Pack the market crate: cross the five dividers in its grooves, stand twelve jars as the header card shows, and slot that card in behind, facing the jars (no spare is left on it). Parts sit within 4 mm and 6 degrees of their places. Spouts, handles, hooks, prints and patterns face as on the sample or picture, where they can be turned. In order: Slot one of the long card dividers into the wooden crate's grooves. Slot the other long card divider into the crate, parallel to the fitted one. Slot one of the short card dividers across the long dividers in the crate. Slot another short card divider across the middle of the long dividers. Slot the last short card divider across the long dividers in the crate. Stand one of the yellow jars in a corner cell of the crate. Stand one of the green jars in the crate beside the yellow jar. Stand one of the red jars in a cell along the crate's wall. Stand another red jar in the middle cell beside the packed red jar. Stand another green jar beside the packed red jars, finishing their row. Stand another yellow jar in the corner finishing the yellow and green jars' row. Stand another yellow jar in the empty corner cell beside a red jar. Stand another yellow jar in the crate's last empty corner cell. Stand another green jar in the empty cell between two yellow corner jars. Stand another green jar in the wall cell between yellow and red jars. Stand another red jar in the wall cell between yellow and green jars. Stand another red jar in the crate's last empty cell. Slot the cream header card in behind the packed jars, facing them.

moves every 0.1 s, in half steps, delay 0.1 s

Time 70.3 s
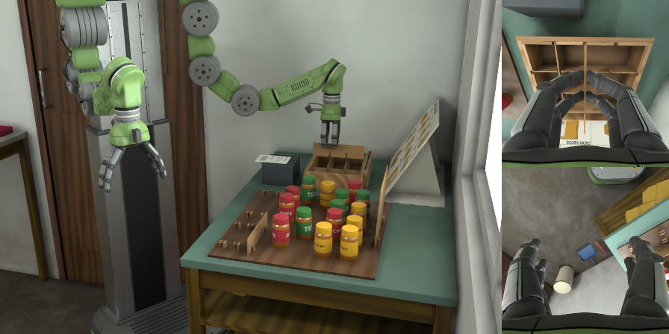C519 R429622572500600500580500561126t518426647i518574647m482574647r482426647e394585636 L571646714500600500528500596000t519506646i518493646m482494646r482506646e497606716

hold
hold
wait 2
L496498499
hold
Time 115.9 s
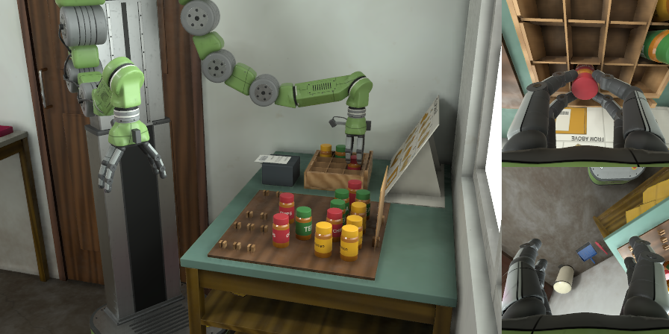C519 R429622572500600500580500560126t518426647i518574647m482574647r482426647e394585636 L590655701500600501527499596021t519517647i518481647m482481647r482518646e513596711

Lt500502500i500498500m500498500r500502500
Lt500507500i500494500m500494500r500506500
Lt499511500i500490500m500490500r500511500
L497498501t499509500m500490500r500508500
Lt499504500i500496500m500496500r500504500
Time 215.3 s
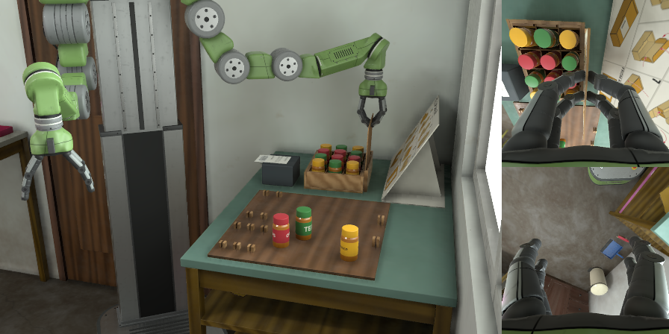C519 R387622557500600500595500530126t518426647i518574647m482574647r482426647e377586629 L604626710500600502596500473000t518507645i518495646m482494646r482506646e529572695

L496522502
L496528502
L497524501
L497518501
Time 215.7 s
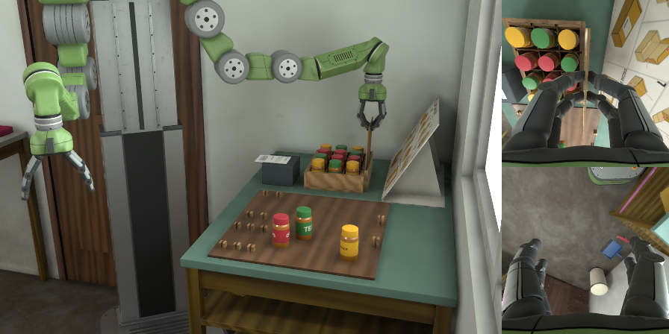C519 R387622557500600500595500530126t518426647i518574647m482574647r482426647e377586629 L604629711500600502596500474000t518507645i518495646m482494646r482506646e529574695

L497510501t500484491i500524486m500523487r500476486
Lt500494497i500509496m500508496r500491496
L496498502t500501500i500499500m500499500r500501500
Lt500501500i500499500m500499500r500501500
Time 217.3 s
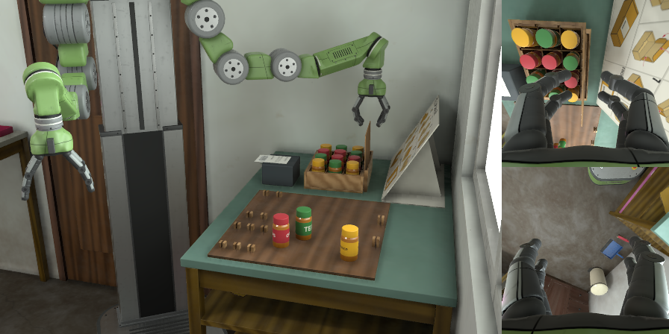C519 R387622557500600500595500530126t518426647i518574647m482574647r482426647e377586629 L603623711501600502596500473046t518531646i518469647m482469646r482531646e528573695

L428486524
L413494529
L419498528
L441500521
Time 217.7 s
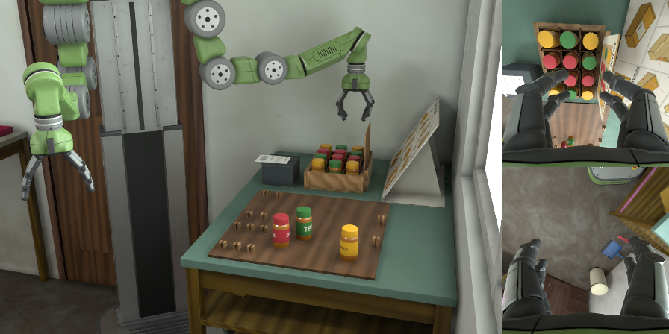C519 R387622557500600500595500530126t518426647i518574647m482574647r482426647e377586629 L587621716501600502596499474049t518532647i518467647m482467646r482533646e514576695

L468500512501500503500
L487500506
hold
hold
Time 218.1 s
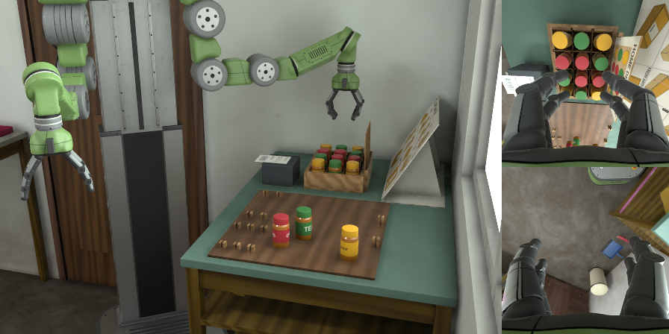C519 R387622557500600500595500530126t518426647i518574647m482574647r482426647e377586629 L583621717500600502596500474049t518532647i518467647m482467646r482533646e511577695

hold
hold
hold
hold
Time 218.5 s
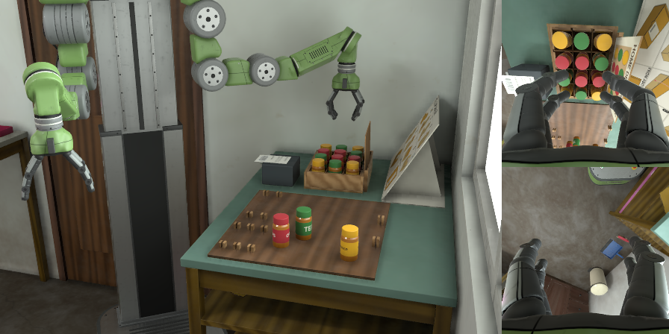C519 R387622557500600500595500530126t518426647i518574647m482574647r482426647e377586629 L583621717500600502596501474049t518532647i518467647m482467646r482533646e511576695

hold
hold
hold
hold
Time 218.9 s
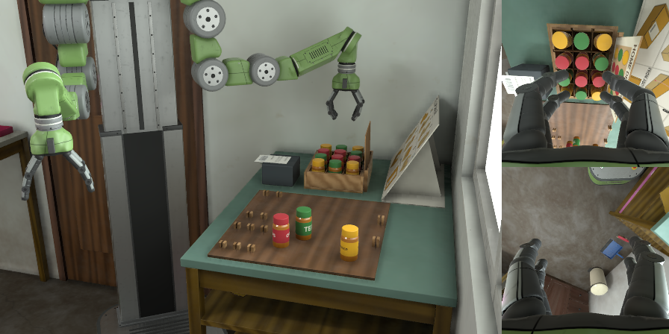C519 R387622557500600500595500530126t518426647i518574647m482574647r482426647e377586629 L583621717500600502596501474049t518532647i518467647m482467646r482533646e511576695

hold
hold
hold
hold
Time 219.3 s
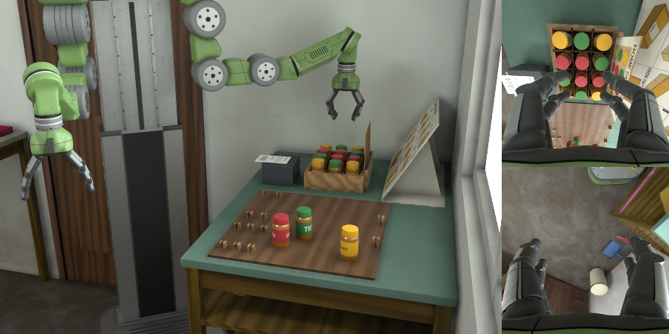C519 R387622557500600500595500530126t518426647i518574647m482574647r482426647e377586629 L583621717500600502596501474049t518532647i518467647m482467646r482533646e511576695

done
